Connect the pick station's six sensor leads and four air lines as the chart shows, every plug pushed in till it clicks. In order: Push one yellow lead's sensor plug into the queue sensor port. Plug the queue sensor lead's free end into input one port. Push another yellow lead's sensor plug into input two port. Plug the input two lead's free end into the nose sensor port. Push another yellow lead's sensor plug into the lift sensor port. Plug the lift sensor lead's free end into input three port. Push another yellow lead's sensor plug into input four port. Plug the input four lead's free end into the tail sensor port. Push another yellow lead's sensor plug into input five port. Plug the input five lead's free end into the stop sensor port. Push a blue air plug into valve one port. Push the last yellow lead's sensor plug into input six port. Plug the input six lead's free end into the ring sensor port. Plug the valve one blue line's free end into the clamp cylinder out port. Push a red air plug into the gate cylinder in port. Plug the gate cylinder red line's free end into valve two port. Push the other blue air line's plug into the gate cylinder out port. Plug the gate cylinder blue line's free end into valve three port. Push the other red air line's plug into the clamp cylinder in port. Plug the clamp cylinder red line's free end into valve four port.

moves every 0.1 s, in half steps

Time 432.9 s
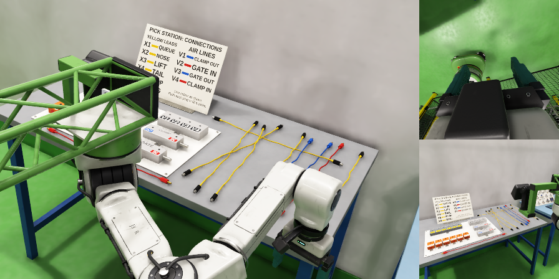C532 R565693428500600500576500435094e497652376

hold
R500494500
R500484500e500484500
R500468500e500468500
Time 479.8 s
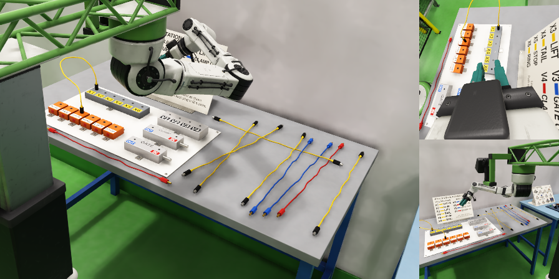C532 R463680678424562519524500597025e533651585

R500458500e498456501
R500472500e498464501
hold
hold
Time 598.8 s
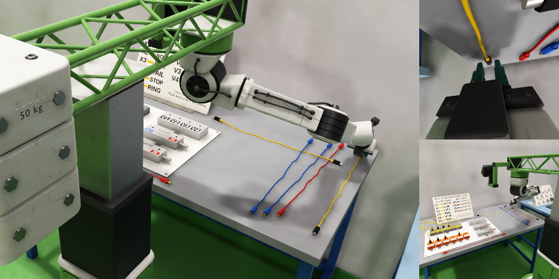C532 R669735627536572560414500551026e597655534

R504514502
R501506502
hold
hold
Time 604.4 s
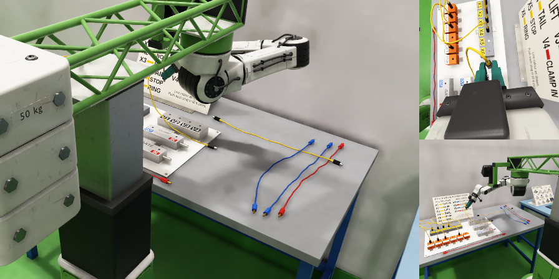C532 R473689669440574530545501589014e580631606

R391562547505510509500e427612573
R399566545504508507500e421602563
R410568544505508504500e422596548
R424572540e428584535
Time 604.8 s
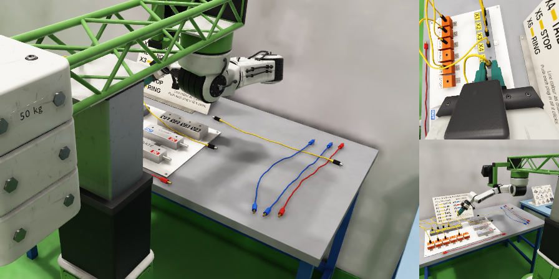C532 R450704679439571536551500586014e564653620

R437572535e435568527
R451570527501500502500e447556517
R465562520
R479548512
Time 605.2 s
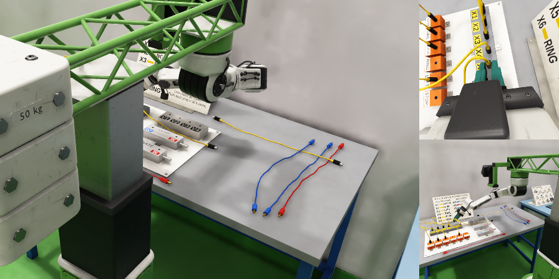C532 R441718685438570536551501586014e553664624

R491534505
R496520500
hold
R500502500
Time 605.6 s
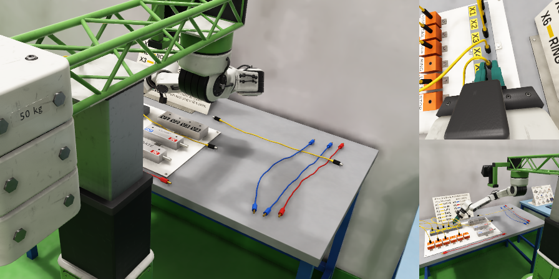C532 R440722685439570536551500586014e551668624

hold
hold
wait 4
R499506498501500502500
R501510497502500503500
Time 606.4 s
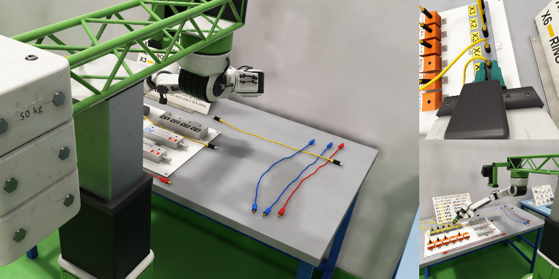C532 R440722685438569537551500586014e551669623

R502512499
R503508501
R500508500
R500508500
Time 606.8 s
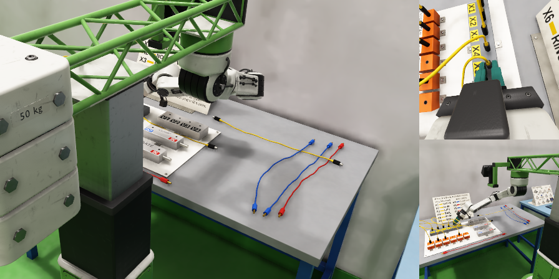C532 R440724685437569537551500586014e551671622

R500508500
R500508500
hold
hold
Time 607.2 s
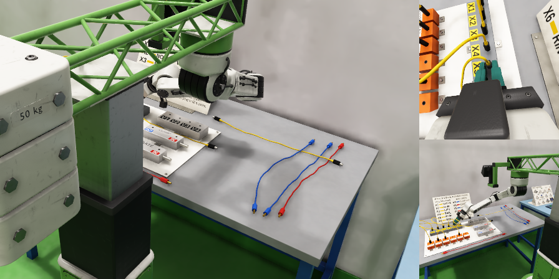C532 R440725685437568537551500586014e551672622

hold
R500510500
R500518500
R500522500
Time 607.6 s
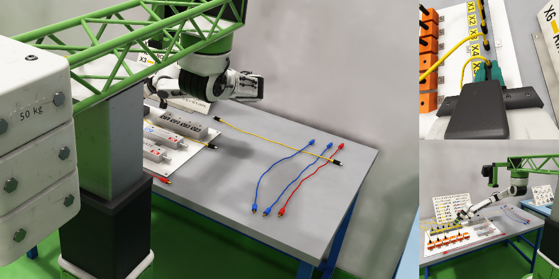C532 R440726685437568537551500586014e551673621

R500526500
R500526500
R501516497
R501510497
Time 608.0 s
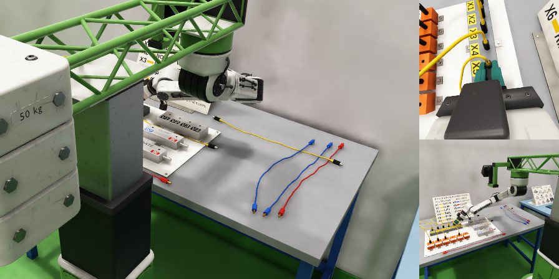C532 R440727685436567538551500586014e551674621

R501504497
R501500497
R501498497
Re500488504
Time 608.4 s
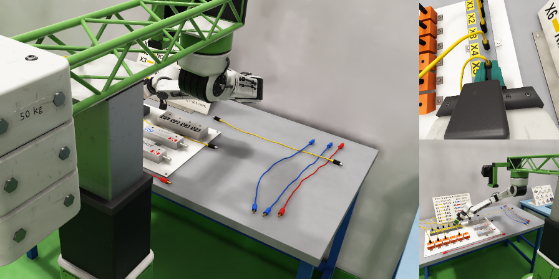C532 R440727685437568537551500586014e550674621

hold
hold
hold
R500498500500500500500
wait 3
R500500500500500500511
hold
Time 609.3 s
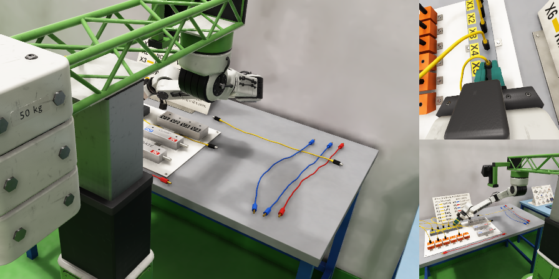C532 R440727685437568537551500586014e550673622

hold
hold
hold
hold
R504494495
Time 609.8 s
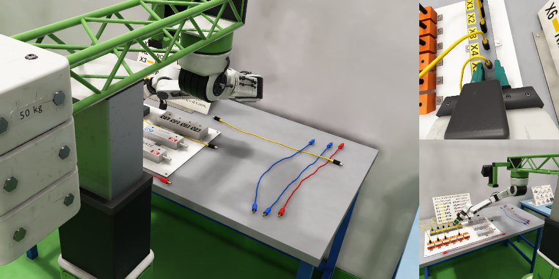C532 R440727685437568537551500586025e550673622

R511486491
R522474487
R533464481
R547448470
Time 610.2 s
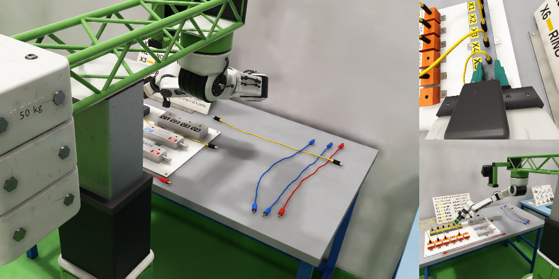C532 R444722682437568537551500586025e555670620

R559440463498502497500
R573438455495504491500e568434474
R583446447490506487500e567420472
R589462439481510476500e555410479
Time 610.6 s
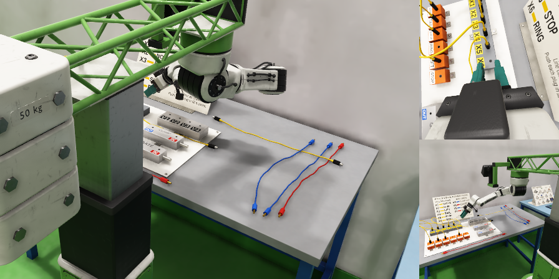C532 R459710673442573537554500584025e570658613

R590480431475514466500e536400490
R588496428468518456500e514386508
R588508425461518449500e491382524
R582516422454518446500
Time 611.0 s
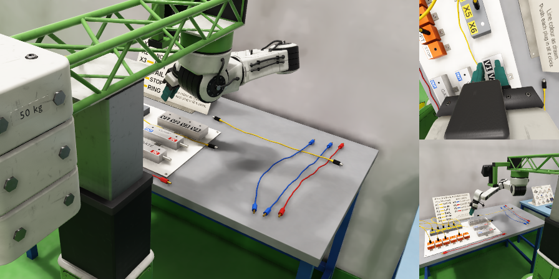C532 R478709658470592524564501577025e574636614

R580518423452518445500
R578522431447516445500
R578524438445514446500e438456545
R575526449444512447500e435478547
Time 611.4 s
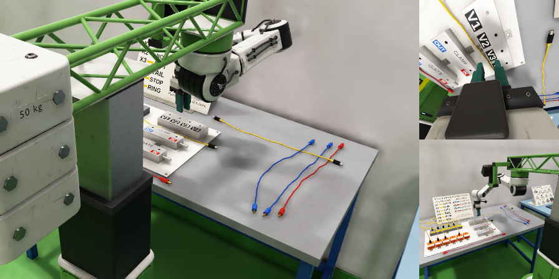C532 R493713645505600495572500569025e564623621

R573526462445510449500e431500548
R563526473451508457500
R553524480458506464500
R540518486469504474500
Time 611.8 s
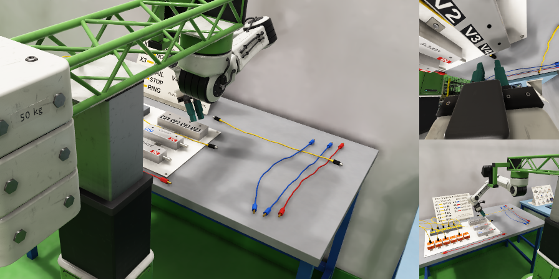C532 R508718638534584459577500564025e553626629

R527514491481502483500
R513508495490500492500
R505504497
hold
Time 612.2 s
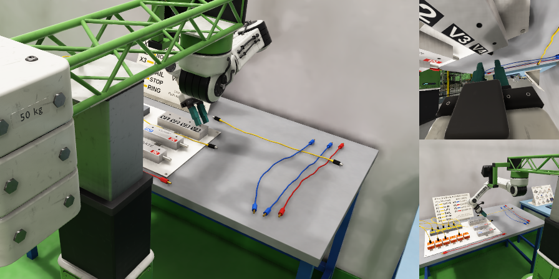C532 R513721636542574448578500563025e550629631

hold
hold
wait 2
R501502495500494500500
R505506488503484501500
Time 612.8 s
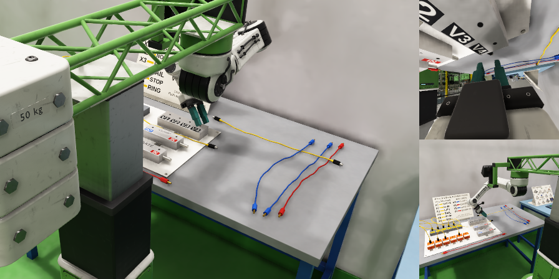C532 R513721635544574450575500566025e550629631

R508510479504468502500e502492499
R514516469505456504500e503490498
R520524463504450507500e509500495
R526532462504450507500e514508492
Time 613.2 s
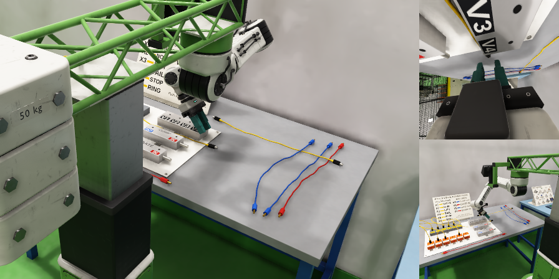C532 R516726629554578468551500586025e551628631

R529538467503462505500e520512491
R527542475502476503500
R523540484
R516534491
